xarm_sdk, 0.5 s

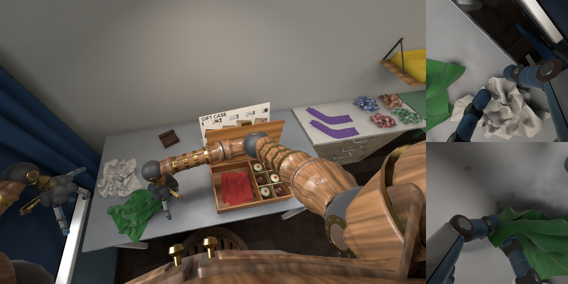R 412 163 59, 0 0 -100, 1 100 0, 0, tips 0 -8 179, 116 0 177, 0 11 179, -116 0 177. L 447 570 129, 0 0 -100, 1 100 0, 31, tips 0 26 179, 146 0 158, 0 -25 179, -145 0 158. Base. Camera 106 -11 936, 55 -11 -83, -19 -98 0
right.set_servo_cartesian([411.8, 163.5, 58.9, 179.8, -0.1, 179.4])
right.set_gripper_position(0)
right.move_thumb(0.0, -8.4, 179.0)
right.move_index(115.5, -0.1, 177.2)
right.move_middle(0.1, 11.2, 179.3)
right.move_ring(-115.5, 0.0, 177.3)
left.set_servo_cartesian([447.1, 569.8, 128.6, 179.8, 0.1, 179.5])
left.set_gripper_position(137)
left.move_thumb(0.0, 25.6, 179.0)
left.move_index(146.0, 0.0, 157.5)
left.move_middle(-0.2, -25.4, 178.5)
left.move_ring(-145.3, -0.1, 157.8)
base.move(0.0, 0.0, 0.0)

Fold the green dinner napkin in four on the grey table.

right.set_servo_cartesian([411.7, 159.7, 57.6, 179.9, -0.2, 179.4])
right.move_thumb(0.0, 7.7, 168.7)
right.move_index(116.3, -0.1, 177.0)
right.move_middle(0.1, -12.7, 164.1)
right.move_ring(-115.2, 0.0, 177.4)
left.set_servo_cartesian([446.4, 558.3, 127.7, 179.8, 0.1, 179.5])
left.move_thumb(0.0, 26.1, 179.0)
left.move_index(146.1, 0.0, 157.5)
left.move_middle(-0.2, -25.8, 178.7)
left.move_ring(-145.6, -0.1, 157.5)
base.move(-0.1, 0.0, 0.0)
